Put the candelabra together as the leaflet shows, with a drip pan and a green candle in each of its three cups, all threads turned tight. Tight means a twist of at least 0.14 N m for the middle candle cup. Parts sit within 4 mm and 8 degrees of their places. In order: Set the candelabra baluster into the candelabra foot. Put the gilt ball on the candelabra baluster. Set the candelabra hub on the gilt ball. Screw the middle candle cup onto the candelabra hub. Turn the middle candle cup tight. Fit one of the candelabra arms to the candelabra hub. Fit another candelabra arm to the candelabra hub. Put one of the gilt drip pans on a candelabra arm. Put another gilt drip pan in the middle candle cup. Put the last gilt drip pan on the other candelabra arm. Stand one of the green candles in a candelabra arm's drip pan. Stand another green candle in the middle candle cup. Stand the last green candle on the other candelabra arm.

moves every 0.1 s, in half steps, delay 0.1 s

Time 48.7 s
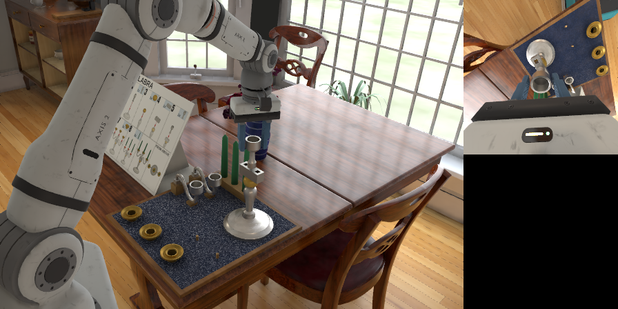C530 R519634495500600501407500463047e469536427

R500500500500382498500
R498500500500382500500
R498500498500382500500
R500500500500382500500
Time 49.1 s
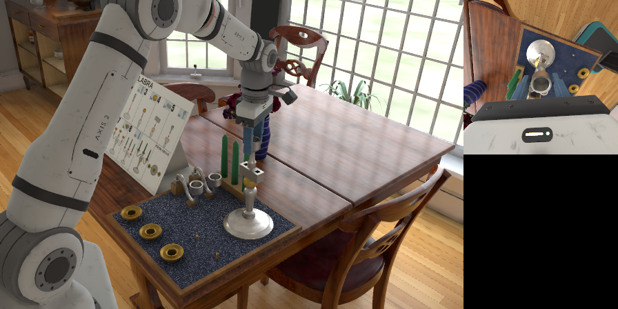C530 R518634495500600501464501407047e469536427

R500498500500380500500
R500500500500380500500
R500500500500406500500
R500500498500450500500
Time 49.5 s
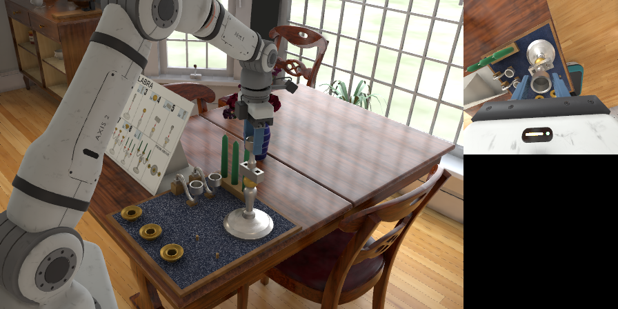C530 R519634495500600501552501415047e469536427

hold
hold
R500498500500500500460
R500498500500500500460
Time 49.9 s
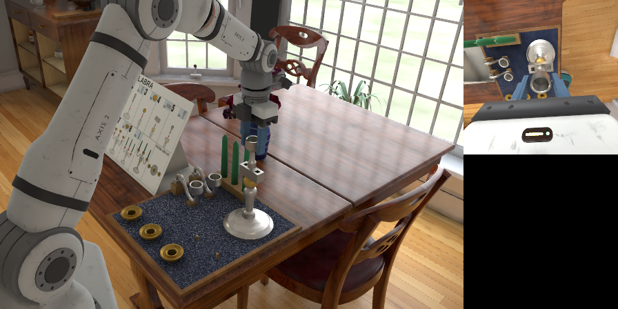C530 R519634495500600501563500422047e469536427

R500500500500500500460
R500500500500500500461
hold
hold
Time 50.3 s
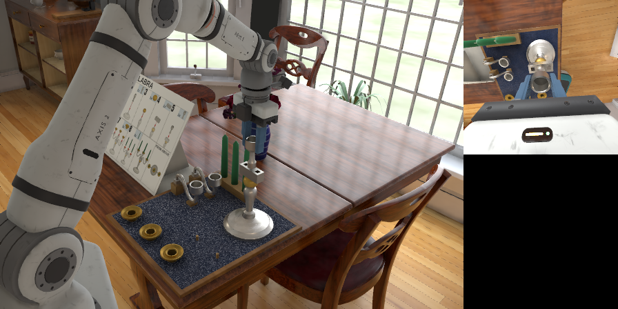C530 R519634495500600501563500422037e469536427

R500500500500526500500
R500500500500570500500
R500500500500604500500
R500500500500616500500
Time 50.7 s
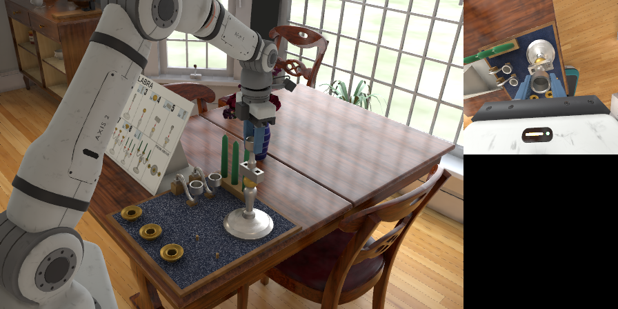C530 R519634495500600501537501407037e469536427

R500500500500618500500
R500500500500620500500
R500500500500620500500
R500500500500618500500
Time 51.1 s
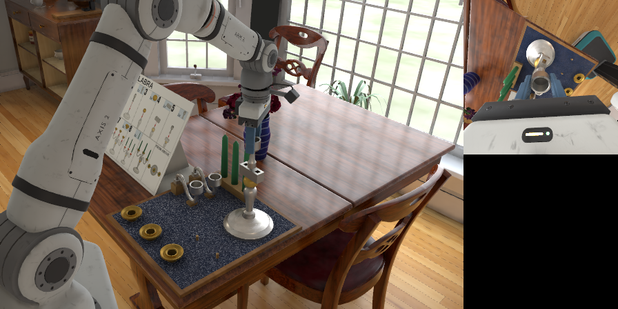C530 R519634495500600501457501409037e469536427

R500500500500618500500
R500500500500620500500
R500500500500620500500
R500500500500620500500
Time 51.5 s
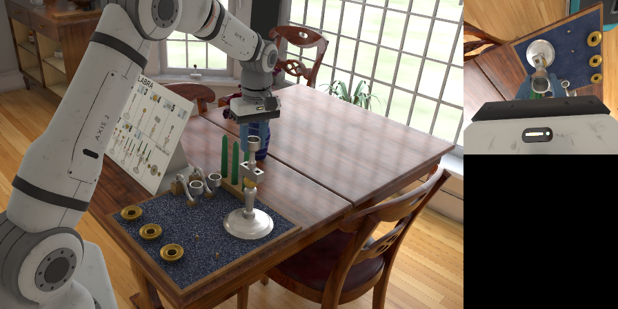C530 R519634495500600501405500470037e469536427

R500500500500618500500
R500500500500618500500
R500500500500618500500
R500500500500620500500
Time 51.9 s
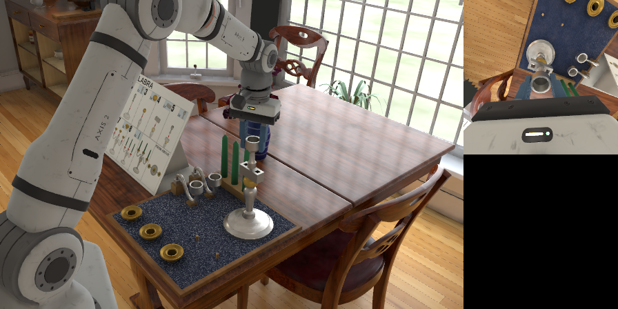C530 R519634495500600501413499549037e469536426

R500500500500620500500
R500500500500620500500
R500500500500618500500
R500500500500618500500
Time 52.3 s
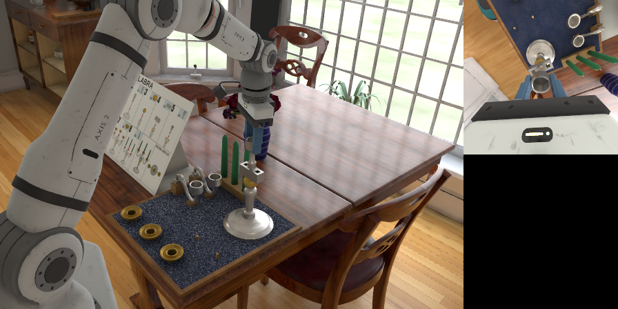C530 R519634495500600501477499597037e469536427

R500500500500620500500
R500500500500620500500
R500500500500620500500
R500500500500618500500
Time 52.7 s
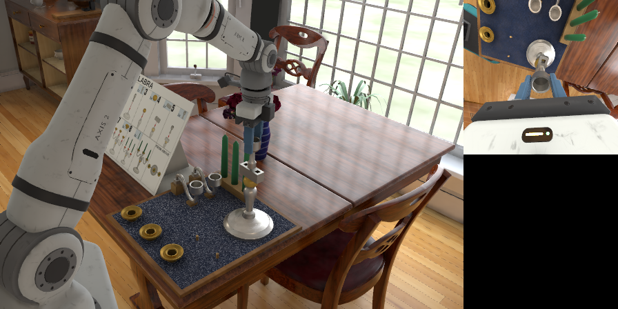C530 R519634495500600501555499583037e469536427

R500500500500618500500
R500500500500620500500
R500500500500620500500
R500500500500620500500
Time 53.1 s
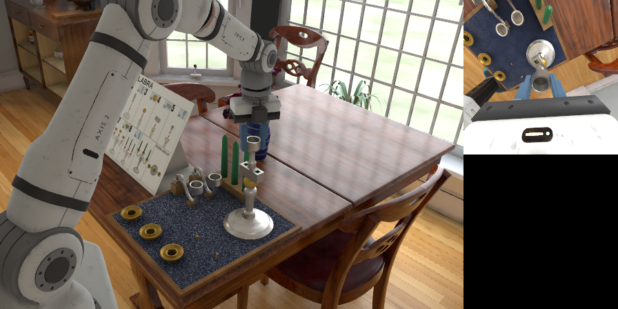C530 R519634495500600501600500506037e469536427

R500500500500594500500
R500500500500550500500
hold
R500500500500502500500
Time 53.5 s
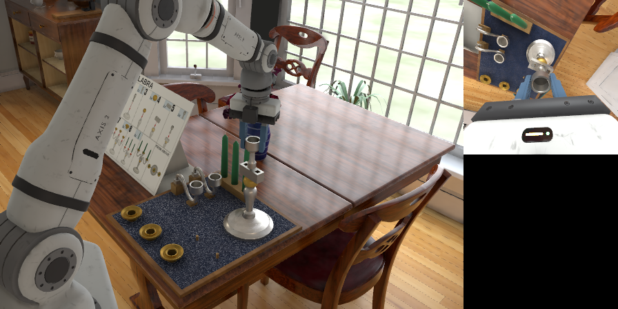C530 R519634495500600501593500464037e469536427

hold
hold
R500500500500500500510
hold
hold
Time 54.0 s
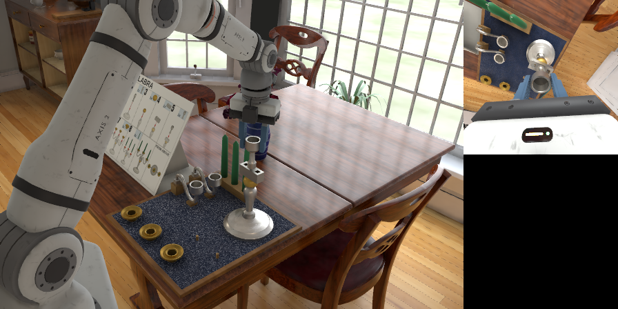C530 R519634495500600501593500464045e469536427

hold
R498500500500492500500
R500500500500454500500
R500500500500412500500
R500498500500386500500
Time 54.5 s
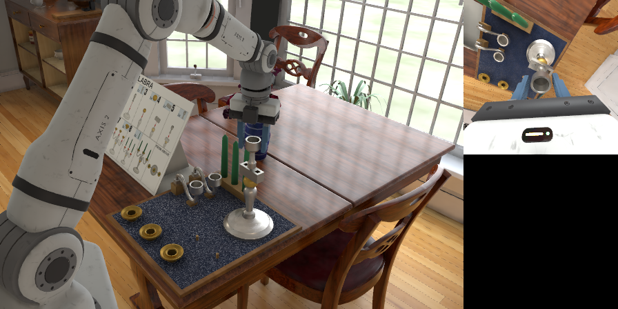C530 R518634495500600501597500474047e469536427

R500498500500382500500
R500500500500382500500
R500500500500382500500
R500500500500380502500
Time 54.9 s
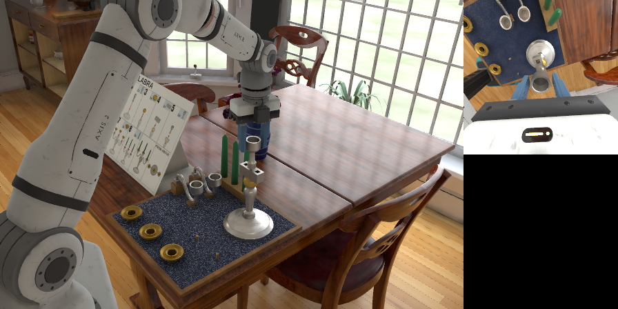C530 R519634495500600501586499551047e469536427

R498498500500380502500
R500500498500380500500
R500500498500382500500
R500500500500382500500
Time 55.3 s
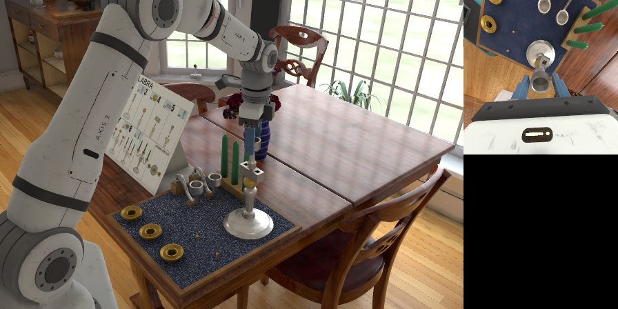C530 R519634495500600501521499598047e469536427

R500500500500380500500
R500500500500380500500
R500498500500380500500
R500498500500382500500
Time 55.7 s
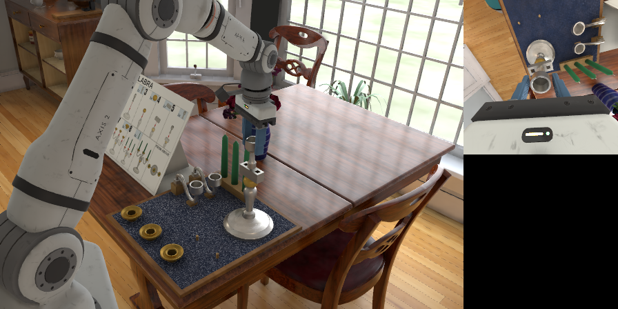C530 R519634495500600501442499582047e469536427

R500500500500382500500
R500500500500382500500
R500500500500380500500
R500500500500380500500
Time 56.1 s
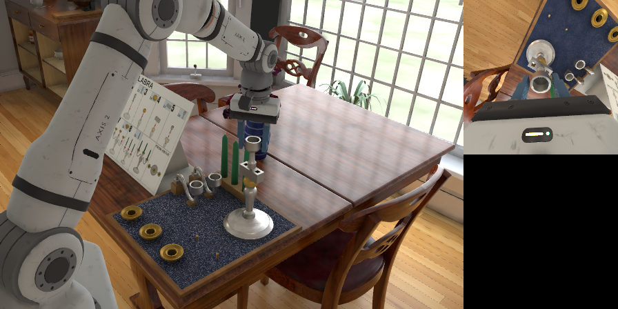C530 R519634495500600501401500514047e469536427

R498500498500380500500
R498500500500382500500
R500498500500382500500
R500500500500382500500
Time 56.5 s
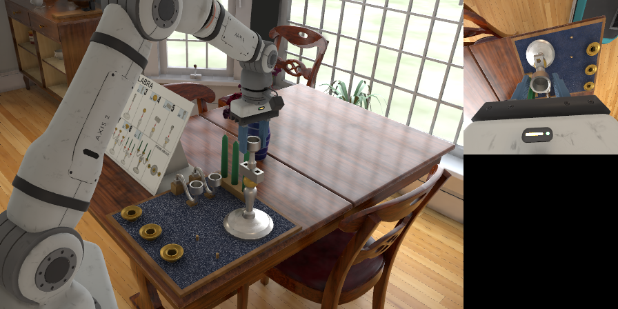C530 R518634495500600501430500429047e469536427

R500500500502380500500
R500500500502380500500
R500498500500380500500
R500500500500382500500
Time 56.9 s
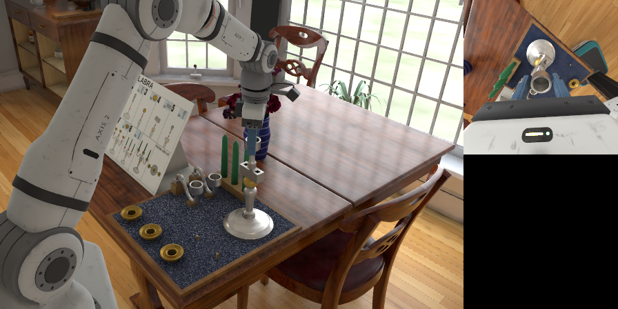C530 R518634495500600501494501400047e469536427

R500500500500388500500
R500500498500426500500
hold
hold
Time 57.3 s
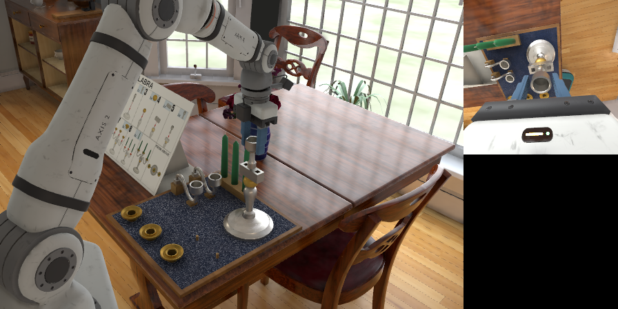C530 R519634495500600501561501421047e469536427

R500498500500500500460
R500498500500500500460
R500500500500500500460
R500500500500500500460
R500500500500500500463
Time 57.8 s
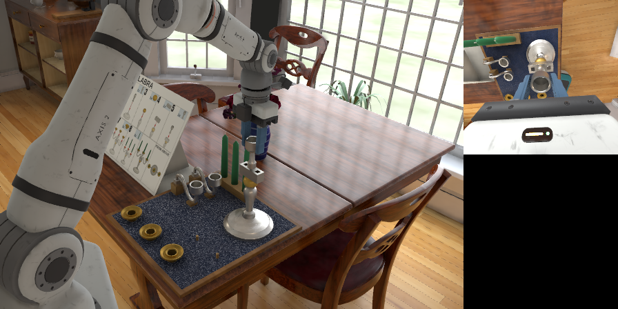C530 R519634495500600501563500422037e469536427

hold
R500500500500508500500
R500500500500546500500
R500500500500588500500
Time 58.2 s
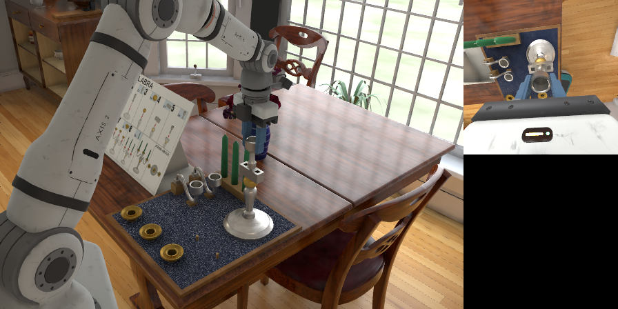C530 R519634495500600501560501420037e469536427

R500500500500614500500
R500500500500618500500
R500500500500620500500
R500500500500620500500
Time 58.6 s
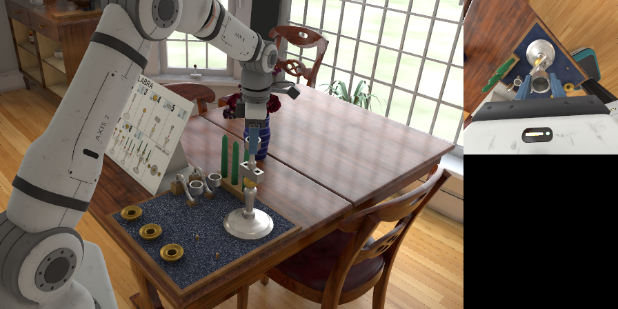C530 R519634495500600501478501403037e469536427

R500500500500620500500
R500500500500618500500
R500500500500618500500
R500500500500618500500
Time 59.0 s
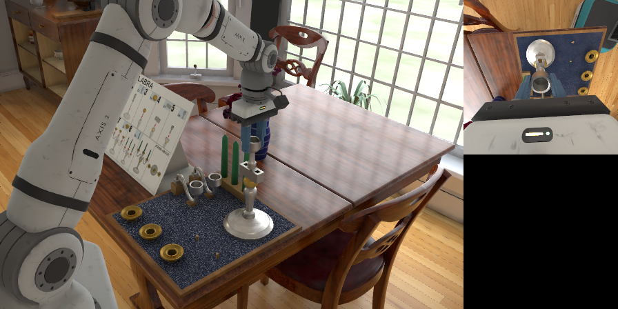C530 R519634495500600501413500450037e469536427

R500500500500620500500
R500500500500620500500
R500500500500620500500
R500500500500618500500
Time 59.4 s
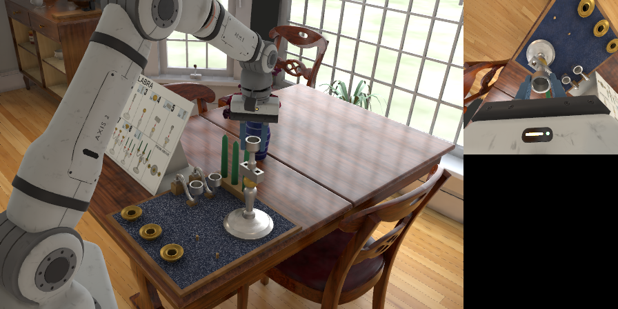C530 R519634495500600501402500520037e469536427

R500500500500618500500
R500500500500620500500
R500500500500620500500
R500500500500618500500
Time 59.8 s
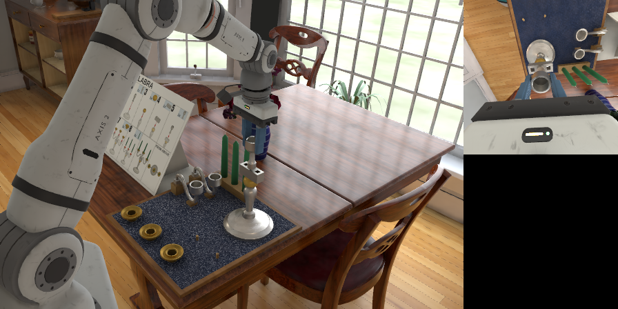C530 R519634495500600501457499590037e469536427

R500500500500618500500
R500500500500620500500
R500500500500620500500
R500500500500620500500
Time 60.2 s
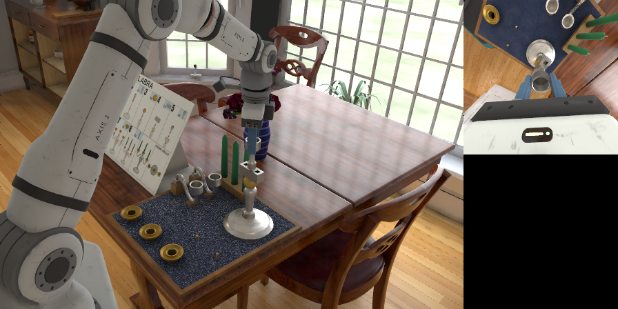C530 R519634495500600501527499596037e469536427

R500500500500618500500
R500500500500618500500
R500500500500620500500
R500500500500620500500
